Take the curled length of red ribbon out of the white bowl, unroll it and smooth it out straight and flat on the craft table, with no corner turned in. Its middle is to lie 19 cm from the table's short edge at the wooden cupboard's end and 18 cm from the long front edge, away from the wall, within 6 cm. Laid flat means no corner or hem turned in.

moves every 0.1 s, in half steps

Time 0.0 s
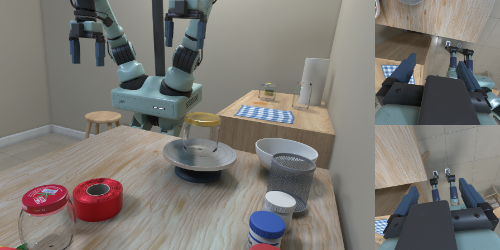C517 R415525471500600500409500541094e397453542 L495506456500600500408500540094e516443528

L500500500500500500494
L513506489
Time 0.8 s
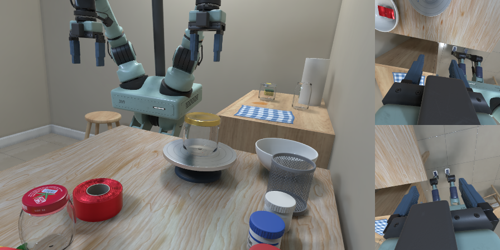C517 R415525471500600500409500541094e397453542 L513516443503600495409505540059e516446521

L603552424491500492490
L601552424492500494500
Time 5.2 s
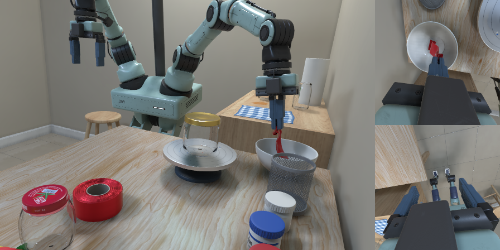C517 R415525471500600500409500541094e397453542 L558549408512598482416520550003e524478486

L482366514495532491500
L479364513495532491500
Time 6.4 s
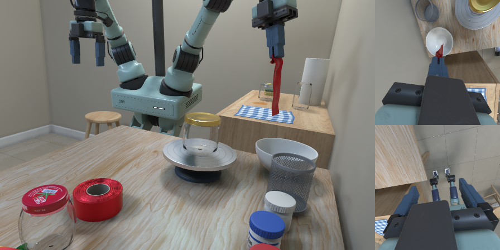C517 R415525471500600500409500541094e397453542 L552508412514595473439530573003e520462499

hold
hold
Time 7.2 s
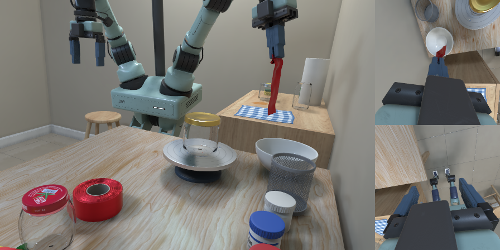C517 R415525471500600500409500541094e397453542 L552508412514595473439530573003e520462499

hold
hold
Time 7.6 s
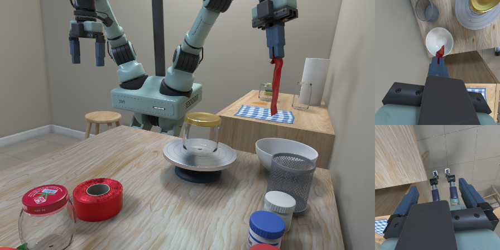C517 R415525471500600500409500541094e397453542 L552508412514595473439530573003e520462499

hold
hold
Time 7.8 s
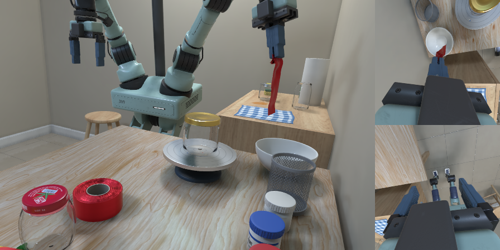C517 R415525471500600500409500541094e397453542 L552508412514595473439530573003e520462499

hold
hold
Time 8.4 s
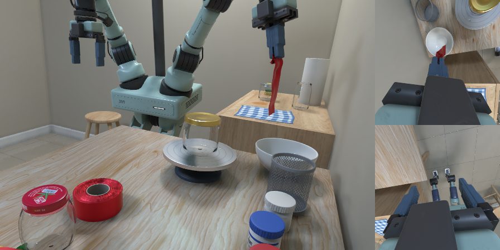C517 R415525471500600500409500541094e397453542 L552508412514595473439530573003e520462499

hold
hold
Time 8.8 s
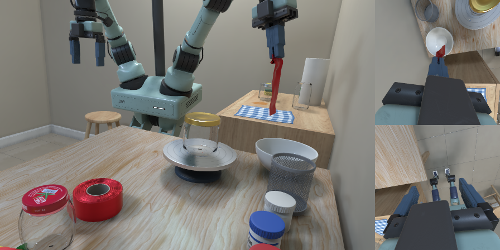C517 R415525471500600500409500541094e397453542 L552508412514595473439530573003e520462499

hold
hold
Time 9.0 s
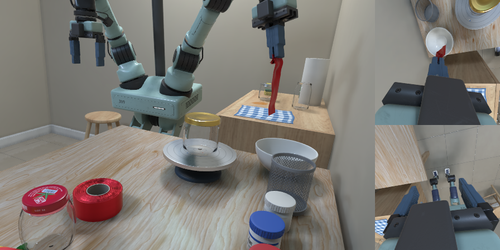C517 R415525471500600500409500541094e397453542 L552508412514595473439530573003e520462499

hold
hold
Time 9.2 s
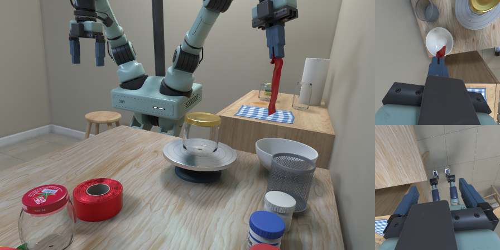C517 R415525471500600500409500541094e397453542 L552508412514595473439530573003e520462499

L473502509503508501500
L442504517504518501500
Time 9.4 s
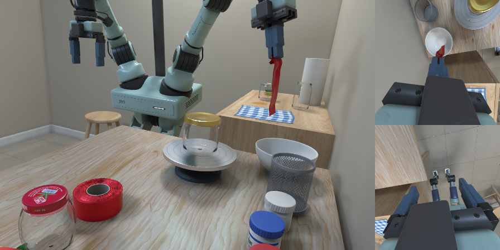C517 R415525470500600500409500541094e397453542 L550509413513595473440529574003e520461499

L404506529507530502500
L382508537511538503500
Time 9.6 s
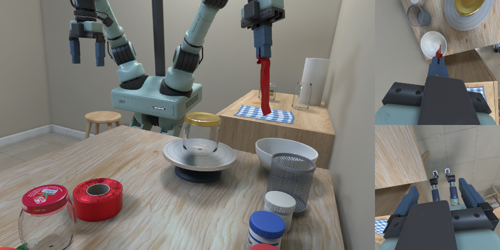C517 R415525471500600500409500541094e397453542 L542509415511596474447528580003e519458502

L368510541514542504500
L362512541514544504500
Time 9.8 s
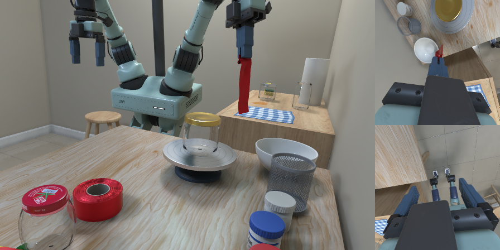C517 R415525471500600500409500541094e397453542 L531510418507597477457524587003e517455505

L361512538514546504500
L360514527512546504500
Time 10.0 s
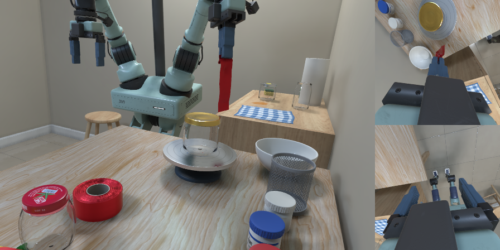C517 R415525471500600500409500541094e397453542 L519511421503598480468520593003e515453508

L359516513507546502500
L362520495498544501500
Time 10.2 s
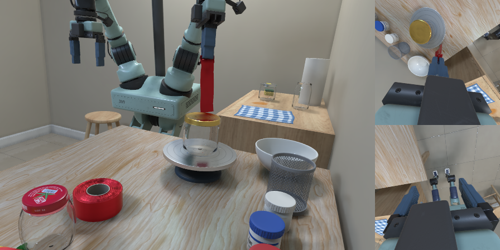C517 R415525471500600500409500541094e397453542 L508512422500598482481518596003e514452508

L362522476491542499500
L364522463485540499500
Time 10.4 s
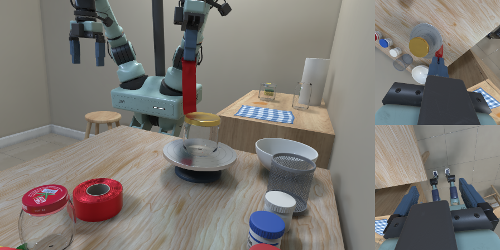C517 R415525471500600500409500541094e397453542 L496514420498598479493521598003e512452507

L366522452481540500500
L368522445481538500500
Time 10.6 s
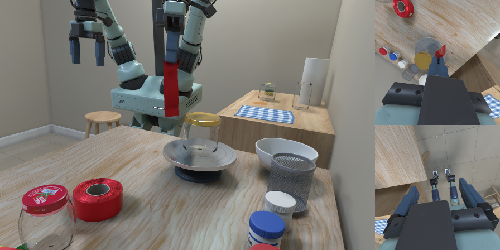C517 R415525471500600500409500541094e397453542 L485516416496597474504526596003e509454504

L371524440479538499500
L374526436479538499500
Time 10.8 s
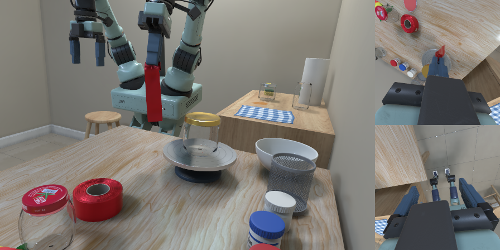C517 R415525471500600500409500541094e397453542 L474518411493595470514531594003e506456500

L379530428479536501500
L389536419480532502500
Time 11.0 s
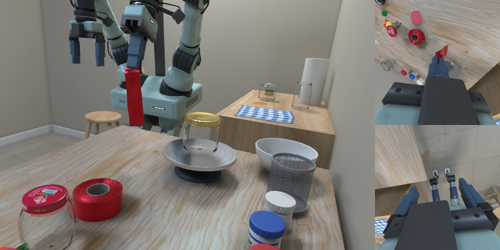C517 R415525471500600500409500541094e397453542 L464521405490593465524537590003e502460496

L402542406480526504500
L414550398481520506500
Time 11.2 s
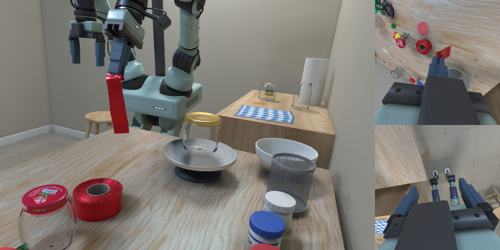C517 R415525471500600500409500541094e397453542 L456524397486591461530541586003e497465490

L426560398483516506500
L441570410487514504500
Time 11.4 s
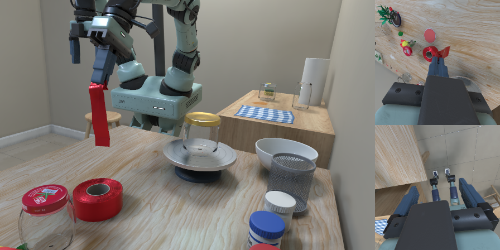C517 R415525471500600500409500541094e397453542 L449529389482589458534546582003e492473484

L471584457498510501500
L502594512509504495500
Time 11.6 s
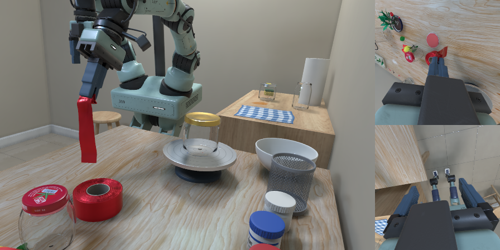C517 R415525470500600500409500541094e397453542 L447536385481589458536546581003e487482479

L530594560518500492500
L541588587525500487500
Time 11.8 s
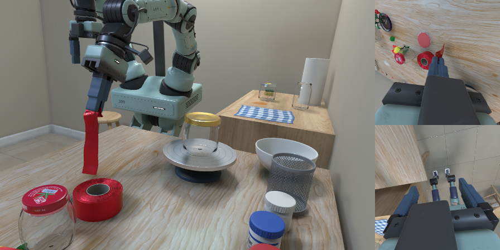C517 R415525471500600500409500541094e397453542 L449544390483591462537541583003e489481479

L548582600529500486500
L549580604531500486500
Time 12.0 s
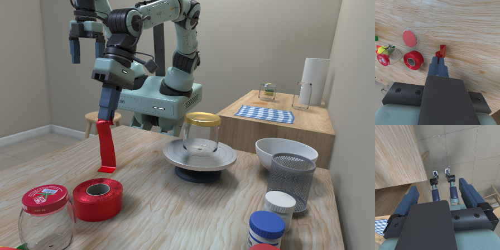C517 R415525471500600500409500541094e397453542 L453551399487595470539532586003e492478481

L547578605532500487500
L547576605530500488500
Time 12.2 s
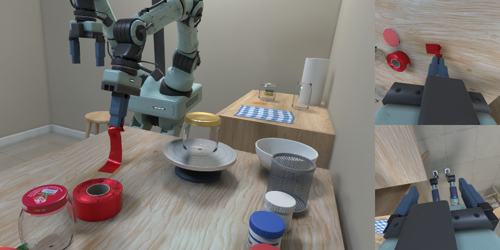C517 R415525471500600500409500541094e397453542 L457558408490597479540523589003e495475482

L547576605530500488500
L546576603529500486500
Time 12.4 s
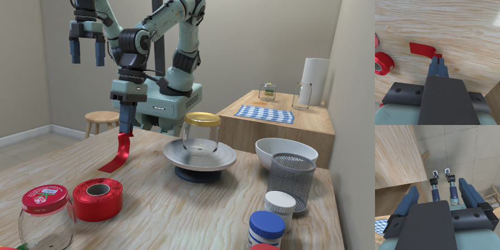C517 R415525471500600500409500541094e397453542 L461564416494599487540515590003e497474483

L541570594527500487500
L538562582523500488500
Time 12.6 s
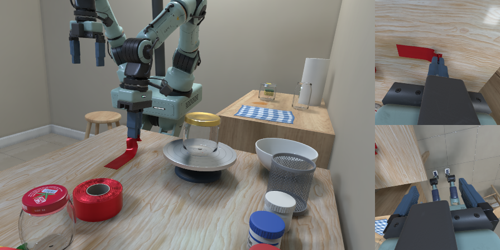C517 R415525471500600500409500541094e397453542 L464570424498600494541506591003e497473484

L528554560516500492500
L520544542
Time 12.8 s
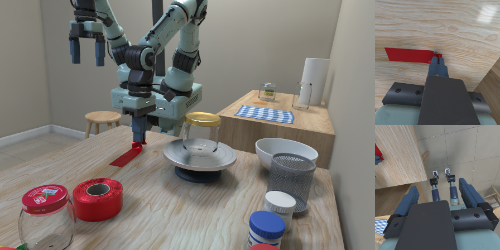C517 R415525471500600500409500541094e397453542 L467574429500600499541501591003e498473484

L509530522
hold
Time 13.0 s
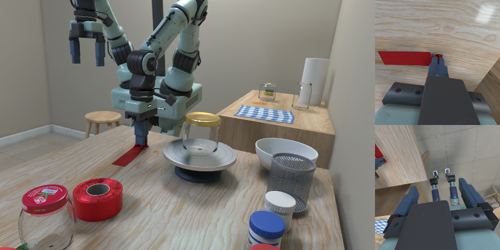C517 R415525471500600500409500541094e397453542 L468577431500600500541500591003e498474483

hold
hold
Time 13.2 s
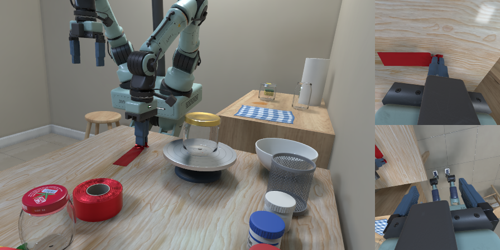C517 R415525471500600500409500541094e397453542 L468577431500600500541500591003e498474483

L499500498500500500537
hold
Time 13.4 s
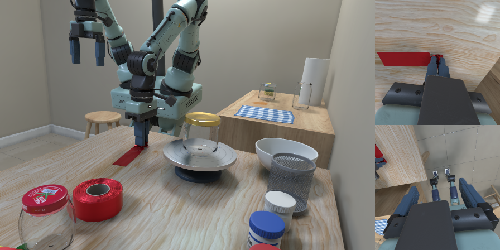C517 R415525471500600500409500541094e397453542 L468577431500600500541500591023e498474483

hold
L500500500
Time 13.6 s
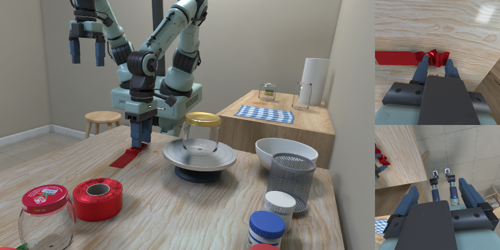C517 R415525471500600500409500541094e397453542 L468577431500600500541500591040e498474483

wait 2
L497500499500496500500
L496502495500488500500
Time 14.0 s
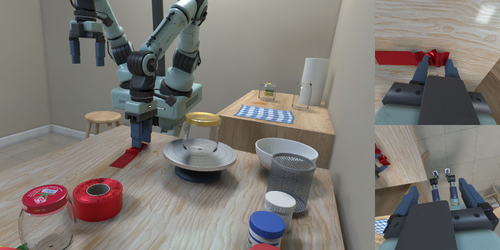C517 R415525471500600500409500541094e397453542 L467577431500600500540500592040e498474483

L494502494500482500500
L493504492500478500500
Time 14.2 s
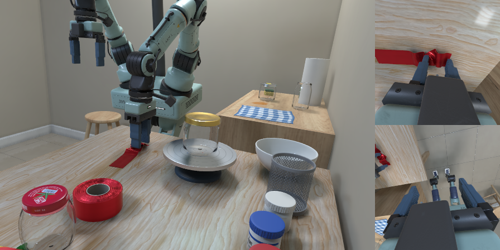C517 R415525471500600500409500541094e397453542 L467577431500600500535500594040e498474483

L494506494500480500500
L497508497
